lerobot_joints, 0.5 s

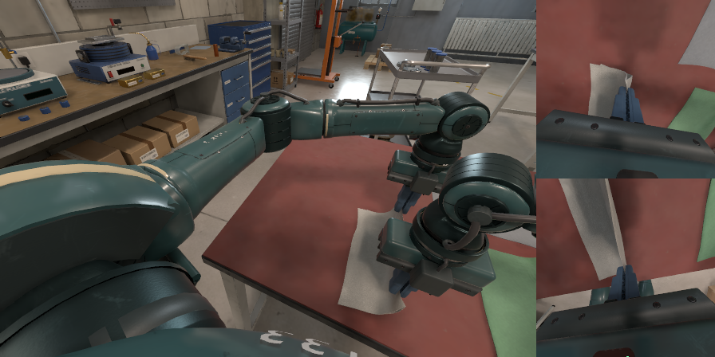R joints 110 13 -106 110 -75 73 -105, 347 11 65, 0 0 -100, 31 -95 0, 2. L joints 87 17 -83 74 86 -96 74, 531 66 65, -1 1 -100, 30 -95 -1, 2. Torso joints 282. Base. Head 43 40. Camera 91 58 420, 56 52 -64, 68 -73 0
{"right_j1.pos": 109.8, "right_j2.pos": 12.7, "right_j3.pos": -106.0, "right_j4.pos": 110.3, "right_j5.pos": -75.5, "right_j6.pos": 72.9, "right_j7.pos": -105.3, "right_grip.pos": 2, "left_j1.pos": 87.2, "left_j2.pos": 17.4, "left_j3.pos": -82.5, "left_j4.pos": 74.5, "left_j5.pos": 85.7, "left_j6.pos": -96.4, "left_j7.pos": 74.1, "left_grip.pos": 2, "t1.pos": 282.0, "forward.pos": 0.0, "left.pos": 0.0, "turn_left.pos": 0.0, "pan.pos": 43.1, "tilt.pos": 40.0}

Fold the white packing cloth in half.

{"right_j1.pos": 106.3, "right_j2.pos": 16.8, "right_j3.pos": -111.2, "right_j4.pos": 112.6, "right_j5.pos": -81.4, "right_j6.pos": 69.1, "right_j7.pos": -106.6, "right_grip.pos": 3, "left_j1.pos": 83.6, "left_j2.pos": 11.9, "left_j3.pos": -84.2, "left_j4.pos": 68.5, "left_j5.pos": 82.4, "left_j6.pos": -92.3, "left_j7.pos": 73.5, "left_grip.pos": 3, "t1.pos": 281.8, "forward.pos": 0.1, "left.pos": -0.2, "turn_left.pos": 0.0, "pan.pos": 43.0, "tilt.pos": 40.0}
